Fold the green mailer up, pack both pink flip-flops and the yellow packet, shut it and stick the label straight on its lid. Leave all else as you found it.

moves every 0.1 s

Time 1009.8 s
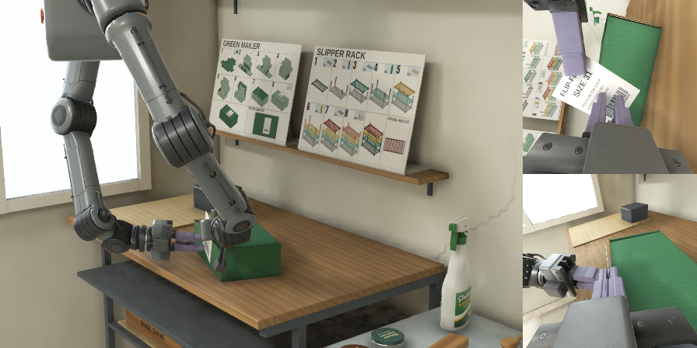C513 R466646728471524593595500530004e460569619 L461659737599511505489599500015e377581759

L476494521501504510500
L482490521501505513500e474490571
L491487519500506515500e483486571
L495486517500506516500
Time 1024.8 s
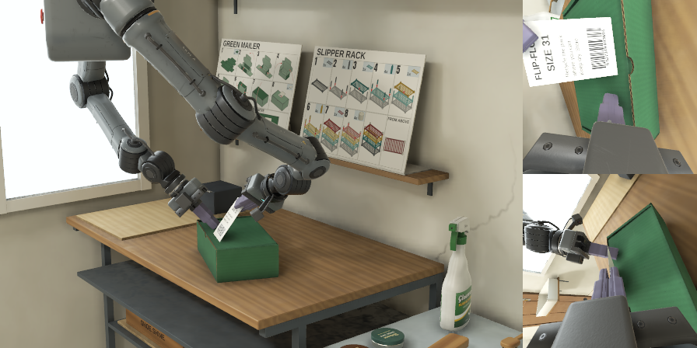C513 R484634735442546567575562523004e480562645 L469653753570570487431571513000e377570815

R513512502
R512514502
R510516502
R508517502e506490532
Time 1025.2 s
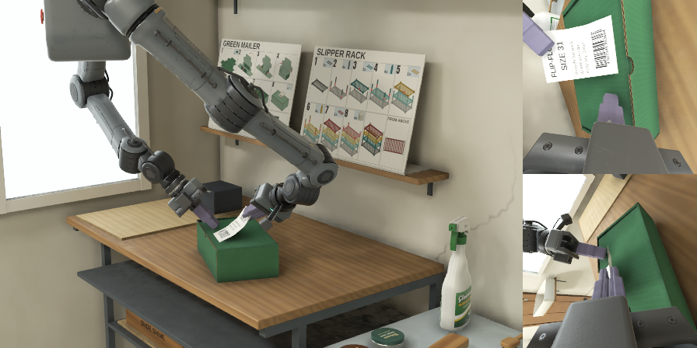C513 R489641736442546567575562523004e484559657 L469653753570570487431571513000e377570815

R507516501e503490532
R505511500e499494525
R502506500e498498514
R501503500
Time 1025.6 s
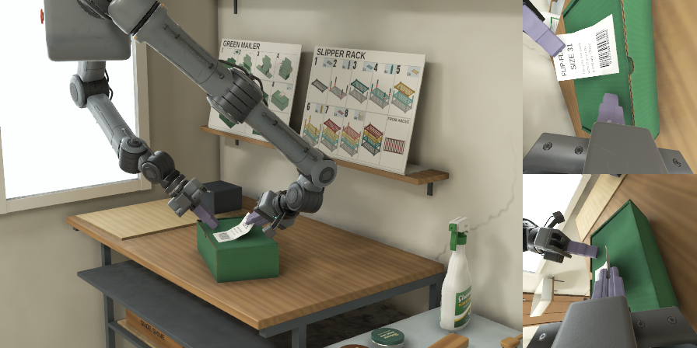C513 R491645736442546567575561523004e484556668 L469653753570570487431571513000e377570815

hold
hold
hold
L500497498
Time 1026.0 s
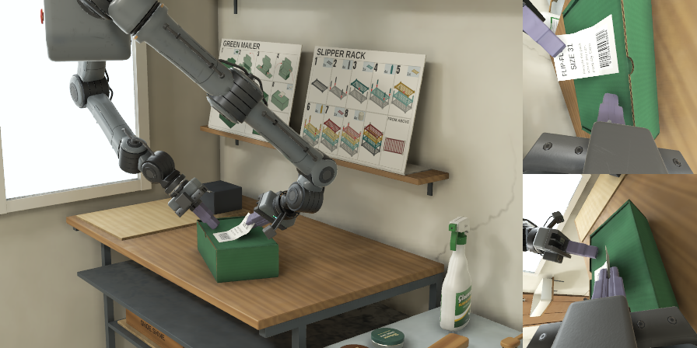C513 R491645736442546567575561523004e484556669 L469653753570570487431571513000e377570815

L501492494
L505490484e505505494
L509492474
L512495467
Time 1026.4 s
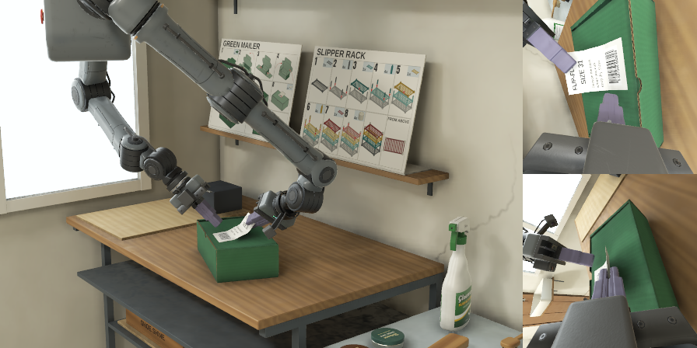C513 R491645736442546567575561523004e484556668 L471650747570571487431571513000e378572812

L512500466
R500501500 L509504475
L506506485
R500501501 L502507494
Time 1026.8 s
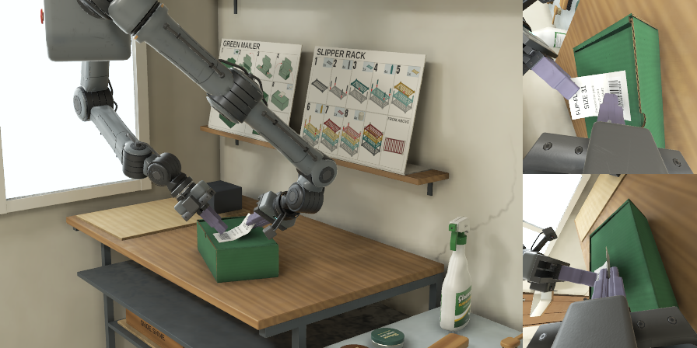C513 R491645736442546567575561523004e484556669 L475651735570571487431571513000e382577802

R500502500 L500508499
R500502500 L500507501
L500506501
L500506501
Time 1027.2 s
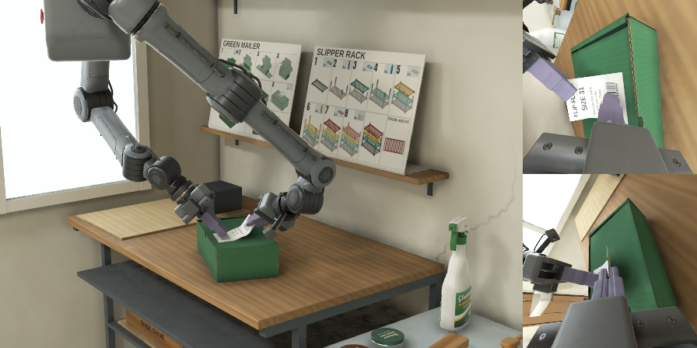C513 R491646736442546567575561523004e484556669 L475653735570570487431571513000e382578801

hold
hold
R499500500500501500514
hold
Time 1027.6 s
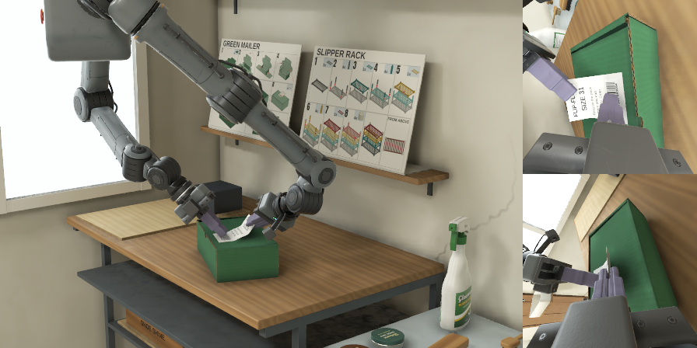C513 R491646736442546567576562522004e484556669 L475653735570570487431571513000e382578801

R500500500500500500500
hold
hold
R500500500
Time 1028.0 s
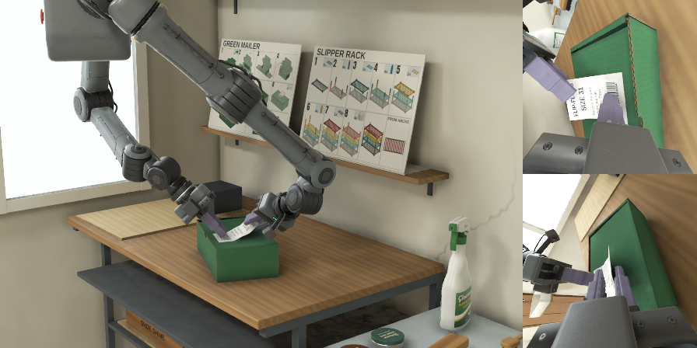C513 R491646736442547567576561523018e484556669 L475653735570570487431571513000e382578801

hold
hold
hold
R501499499
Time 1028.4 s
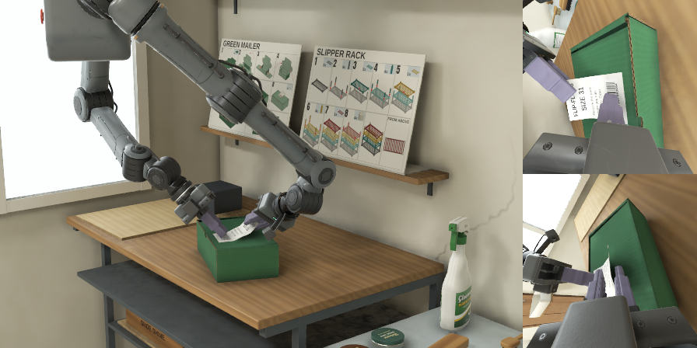C513 R491646736442547567576561523018e484556669 L475653735570570487431571513000e382578801

R503498496
R507495492
R511491488
R515488483
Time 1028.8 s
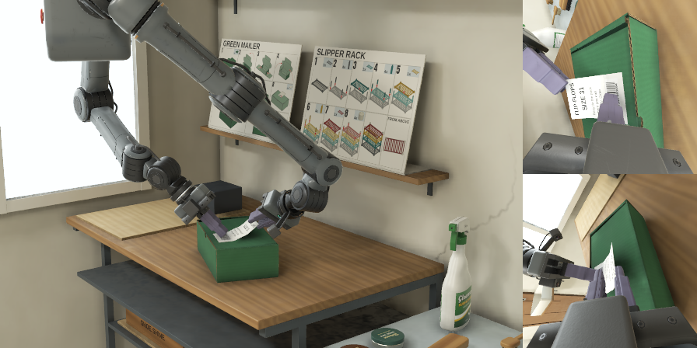C513 R495643732442547567576561523018e485555666 L475653735570570487431571513000e382578801

R518486479
R522483475e514487480
R525480472e515484479
R528477468e515482483
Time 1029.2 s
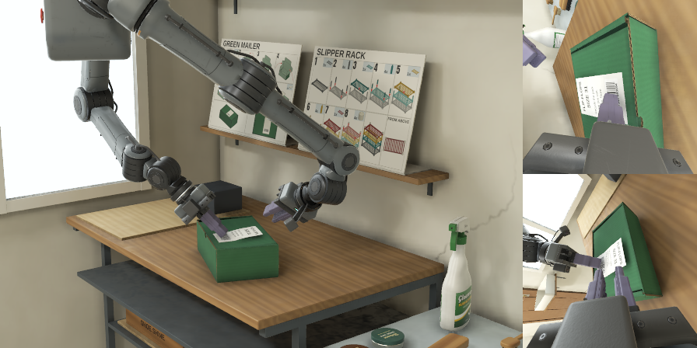C513 R505635720442547567576561523018e491550658 L475653735570570487431571513000e382577801

R529477468e515481488
R527479470
R523482474
R517486480
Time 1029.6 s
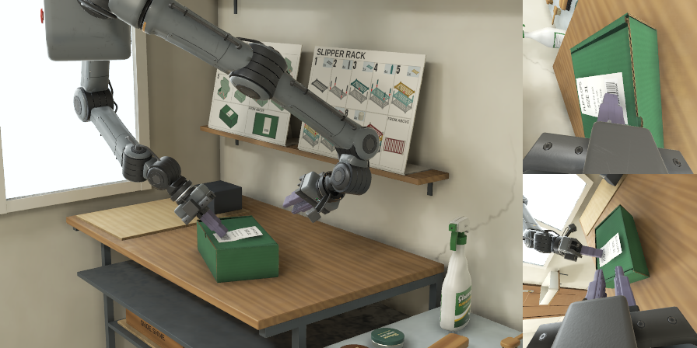C513 R516626708442547567576561523018e496542653 L475653735570570487431571513000e382578801

R511491487
R505496494
hold
hold
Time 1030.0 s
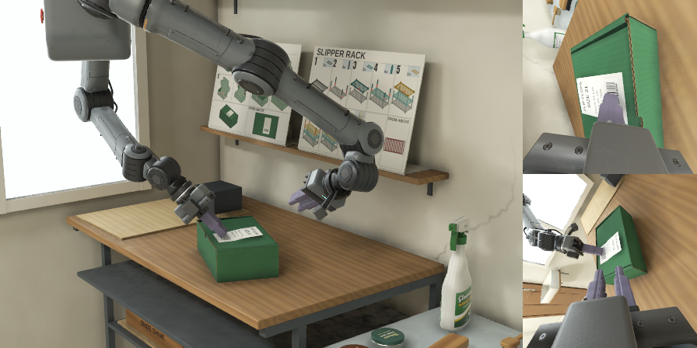C513 R518625705442546567576561523018e498539652 L475653735570570487431571513000e382578801

R499500500
hold
hold
L501496501
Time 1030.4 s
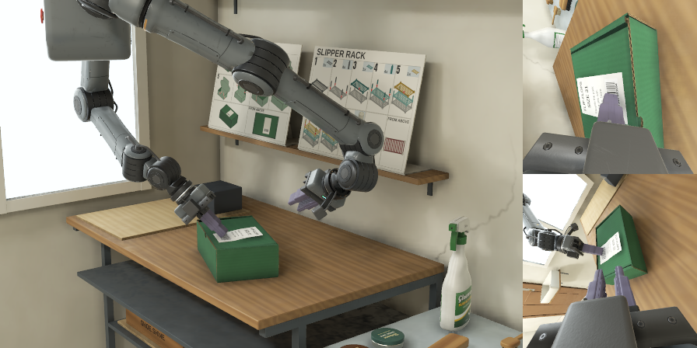C513 R518625705442547567576561523018e498539652 L475653735570570487431571513000e382578801

L504488501
L519489505
L531496508
L524506506
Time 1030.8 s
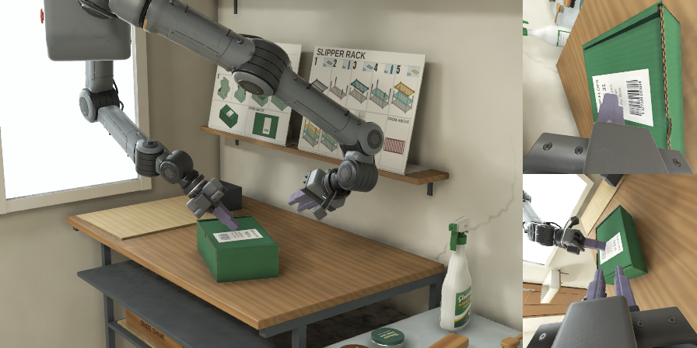C513 R518625705442547567576561523018e498539652 L484650737570570487431571513000e386578802

L508514502
L499513500
hold
L500498501
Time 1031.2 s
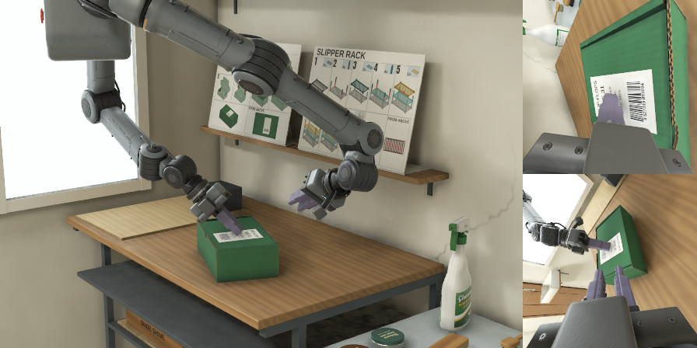C513 R518625705442547567576561523018e498539652 L485653737570570487431571513000e387578801

L503491502
L518490505
L530495508
L524505506
